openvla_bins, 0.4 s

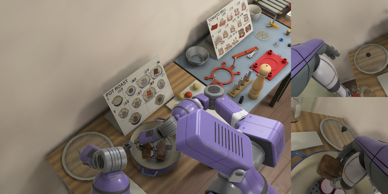R 4 242 1472, 1 58 81, -99 -9 7, 40, tips 15 18 124, 23 73 125, 6 74 125, -10 42 56. L -171 236 1101, 1 58 81, 81 47 -35, 96, tips 15 12 123, 23 -106 124, 6 -106 125, -10 -40 67. Base. Camera 2196, -1 -58 -81

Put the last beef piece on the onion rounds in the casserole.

137 126 179 127 145 153 67 128 128 128 128 128 128 128 128 128 128 128 128 128 128 128 128 128 128 255 128 128 128 128 128 128 128 128 128 128 128 128 128 128 128
